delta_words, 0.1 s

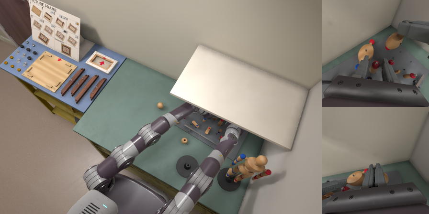R 437 1138 507, 48 40 78, 85 -1 -52, 7. L 335 1190 550, 75 65 13, 17 0 -99, 39. Base. Camera 1284, 0 90 44, 100 0 0

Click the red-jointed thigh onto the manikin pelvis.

R right 0 close 7 L right 0 tipaway 0 close 39 B500500500
